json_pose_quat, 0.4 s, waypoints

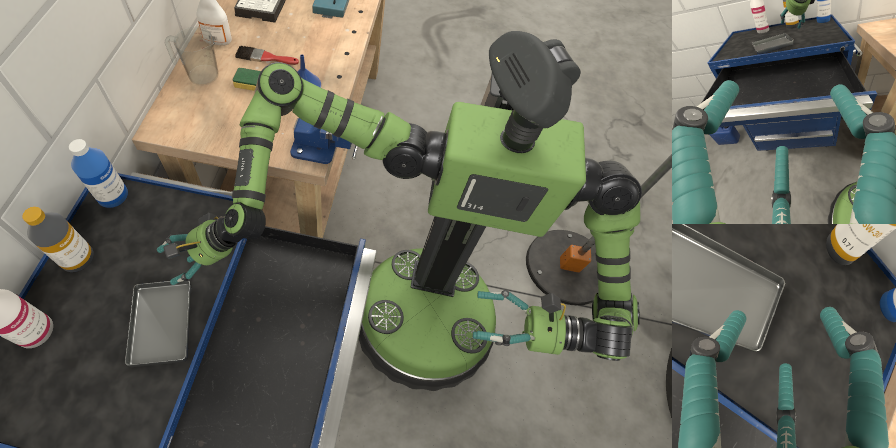R 385 -660 1068, 25 -72 -64, -29 -69 66, 74. L 397 -16 1142, 4 -99 -15, -94 -9 32, 88. Camera 753 -216 2014, -50 -11 -86, -23 97 1
{"right": {"position": [0.385, -0.660, 1.068], "rotation": [0.384, 0.903, -0.084, 0.176], "gripper": 0.074}, "left": {"position": [0.397, -0.016, 1.142], "rotation": [0.521, 0.625, -0.429, 0.391], "gripper": 0.088}}

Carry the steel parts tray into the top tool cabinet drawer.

{"right": {"position": [0.389, -0.669, 1.041], "rotation": [0.384, 0.902, -0.084, 0.177], "gripper": 0.024}, "left": {"position": [0.378, -0.147, 1.086], "rotation": [0.543, 0.730, -0.308, 0.277], "gripper": 0.060}}
